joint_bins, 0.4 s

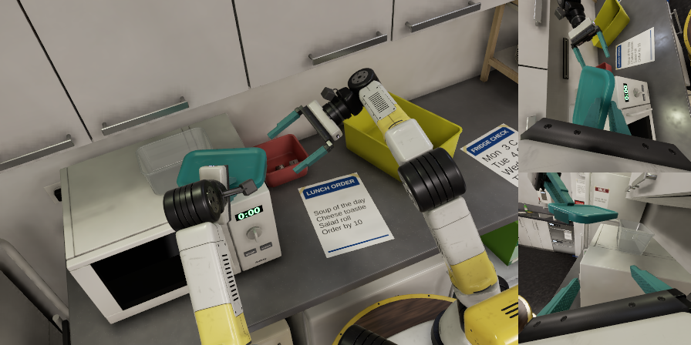R joints -59 29 -71 85 83 98 56, 558 131 338, -2 91 -41, 92 18 35, 110. L joints -56 -41 -34 89 -23 78 75, 411 312 432, 68 -34 -65, -59 28 -76, 19. Camera -303 395 1155, 70 -15 -70, -34 -93 -15

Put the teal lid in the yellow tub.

120 102 111 138 87 133 67 255 98 124 121 139 143 125 110 27
